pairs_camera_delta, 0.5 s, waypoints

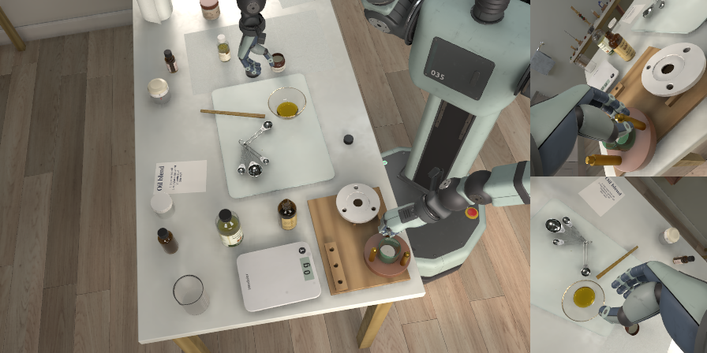R -3 -292 1324, 61 48 63, -79 29 54, 32, tips 13 17 104, 18 61 106, 3 61 105, -10 62 102. L 307 125 1202, 2 49 87, 99 -13 5, 7, tips 13 -29 104, 20 -49 105, 5 -48 105, -8 -36 47. Base. Camera 1196, -7 -51 -86

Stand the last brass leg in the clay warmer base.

R: position x=+0 y=+0 z=+0 grip=+1 thumb thumb_x=+0 thumb_y=-1 thumb_z=+0 index index_x=+0 index_y=+0 index_z=+0 middle middle_x=+0 middle_y=-1 middle_z=+0 ring ring_x=+0 ring_y=+0 ring_z=+0 | L: position x=+0 y=+1 z=+1 rotation rx=+0.0 ry=+0.1 rz=-0.1 grip=+3 thumb thumb_x=+0 thumb_y=+2 thumb_z=+0 index index_x=+0 index_y=-2 index_z=+0 middle middle_x=+0 middle_y=-1 middle_z=+0 ring ring_x=+0 ring_y=+0 ring_z=+0 | base forward=+0 left=+0 turn_left=+0.0
